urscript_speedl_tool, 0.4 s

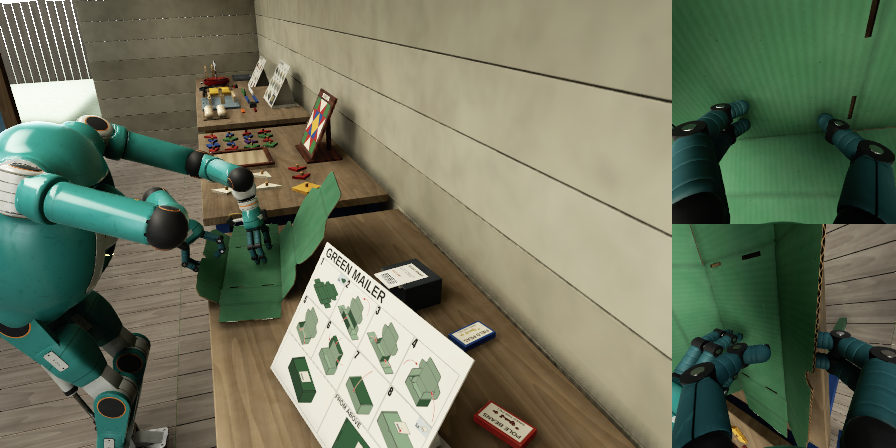R -371 678 1226, 53 85 6, -84 53 -10, 32, tips 0 -22 126, 12 28 130, -12 28 130. L -240 698 1313, 21 98 -7, 13 4 99, 76, tips 0 47 145, 12 -46 146, -12 -46 146. Base. Camera 1500, -1 42 91, 100 3 0

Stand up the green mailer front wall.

speedl(in_tool([0.002, -0.106, -0.005, 0.69, -0.01, 0.00]), a=5) # right
rq_move(223) # right
set_thumb([0.000, 0.009, -0.002]) # right
set_index([0.000, -0.008, 0.000]) # right
set_middle([0.000, -0.008, 0.000]) # right
speedl(in_tool([0.000, 0.000, 0.000, 0.00, 0.00, 0.00]), a=5) # left
rq_move(97) # left
set_thumb([0.000, 0.000, 0.000]) # left
set_index([0.000, 0.000, 0.000]) # left
set_middle([0.000, 0.000, 0.000]) # left
set_base([0.000, 0.000, 0.000])
